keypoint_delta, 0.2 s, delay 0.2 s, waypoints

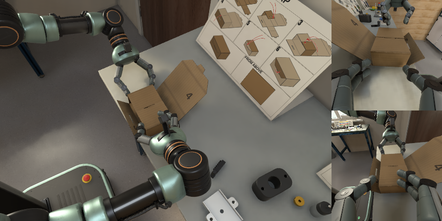R -43 614 338, -40 50 77, 89 1 45, 45, tips 0 -32 146, 12 30 147, -12 30 146. L -95 670 505, 40 48 -78, -89 -1 -46, 70, tips 0 44 146, 12 -43 147, -12 -43 147. Base. Camera 1500, -1 85 52, 100 1 0

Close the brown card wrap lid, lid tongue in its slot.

R501500501503501502495501498t500500500i500500500m500501500 L500500500450500475550500525t500558480i500441482m500441481 B501500500
